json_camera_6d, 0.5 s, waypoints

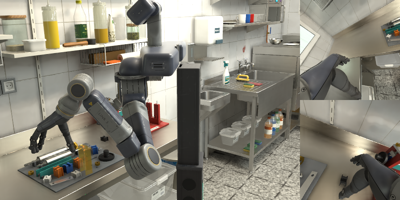R -293 159 2006, -21 98 5, -67 -19 71, 96, tips 15 -12 123, 21 106 124, 4 106 125, -13 106 122, -28 102 104. L -305 155 1020, 3 97 26, 98 2 -19, 96, tips 15 12 123, 21 -106 124, 4 -106 125, -13 -107 122, -28 -104 102. Base. Camera 768, -3 -97 -26
{"right": {"position": [-0.293, 0.159, 2.006], "rotation": [-0.707, -0.117, -0.698, -0.674, -0.188, 0.714], "gripper": 0.096, "thumb": [0.015, -0.012, 0.123], "index": [0.021, 0.106, 0.124], "middle": [0.004, 0.106, 0.125], "ring": [-0.013, 0.106, 0.122], "little": [-0.028, 0.102, 0.104]}, "left": {"position": [-0.305, 0.155, 1.020], "rotation": [0.190, -0.260, 0.947, 0.981, 0.018, -0.192], "gripper": 0.096, "thumb": [0.015, 0.012, 0.123], "index": [0.021, -0.106, 0.124], "middle": [0.004, -0.106, 0.125], "ring": [-0.013, -0.107, 0.122], "little": [-0.028, -0.104, 0.102]}, "base": [0.000, 0.000, 0.000]}

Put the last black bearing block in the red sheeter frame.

{"right": {"position": [-0.294, 0.166, 2.010], "rotation": [-0.970, -0.048, -0.239, -0.219, -0.258, 0.941], "gripper": 0.049, "thumb": [0.015, 0.018, 0.124], "index": [0.021, 0.078, 0.125], "middle": [0.004, 0.081, 0.125], "ring": [-0.013, 0.083, 0.122], "little": [-0.027, 0.079, 0.109]}, "left": {"position": [-0.305, 0.155, 1.020], "rotation": [0.190, -0.261, 0.946, 0.981, 0.017, -0.193], "gripper": 0.096, "thumb": [0.015, 0.012, 0.123], "index": [0.021, -0.106, 0.124], "middle": [0.004, -0.106, 0.125], "ring": [-0.013, -0.107, 0.122], "little": [-0.028, -0.104, 0.102]}, "base": [0.000, 0.000, 0.000]}
